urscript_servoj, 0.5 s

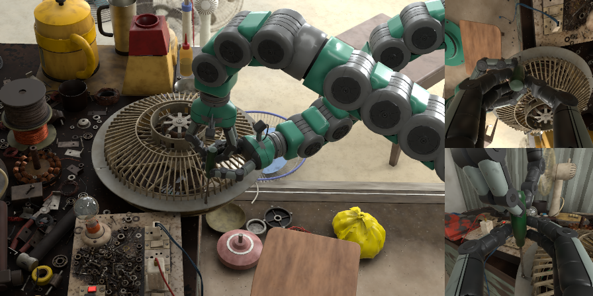R joints -27 19 7 24 142 23 -84, 786 243 179, 64 76 3, 76 -64 3, 18, tips 0 -18 145, 12 17 147, -12 18 147. L joints 26 21 -14 1 13 35 -164, 789 245 223, 4 0 -100, 98 21 4, 16, tips 0 17 145, 12 -17 146, -12 -16 146. Camera 435 1195 1163, 24 -70 -67, -94 -35 3
servoj([-0.4698, 0.3383, 0.1213, 0.4250, 2.4817, 0.3983, -1.4584]) # right
rq_move(219) # right
set_thumb([0.000, -0.018, 0.145]) # right
set_index([0.012, 0.017, 0.147]) # right
set_middle([-0.012, 0.018, 0.147]) # right
servoj([0.4526, 0.3650, -0.2503, 0.0254, 0.2305, 0.6157, -2.8561]) # left
rq_move(222) # left
set_thumb([0.000, 0.017, 0.145]) # left
set_index([0.012, -0.017, 0.146]) # left
set_middle([-0.012, -0.016, 0.146]) # left

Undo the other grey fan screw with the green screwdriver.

servoj([-0.4693, 0.3384, 0.1211, 0.4250, 2.4808, 0.3982, -1.4571]) # right
rq_move(249) # right
set_thumb([0.000, -0.004, 0.139]) # right
set_index([0.012, 0.005, 0.143]) # right
set_middle([-0.012, 0.004, 0.142]) # right
rq_move(255) # left
set_thumb([0.000, -0.010, 0.133]) # left
set_index([0.012, 0.003, 0.138]) # left
set_middle([-0.012, 0.002, 0.139]) # left
